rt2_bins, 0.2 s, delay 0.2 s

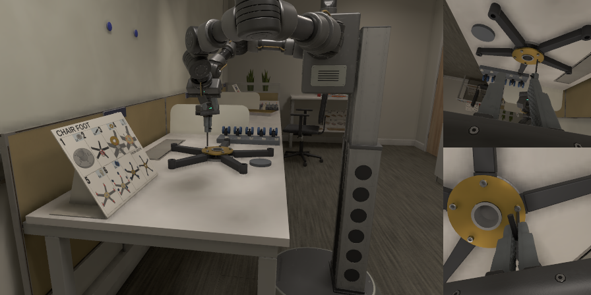R 560 -80 153, -1 1 -100, 60 80 0, 5. L 450 267 306, 0 -71 -71, 100 0 0, 30. Base. Camera 142 1365 429, 23 -94 -24, -97 -24 0

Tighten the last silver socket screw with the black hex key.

0 128 128 123 128 128 128 255 128 128 128 128 128 128 186 128 128 128
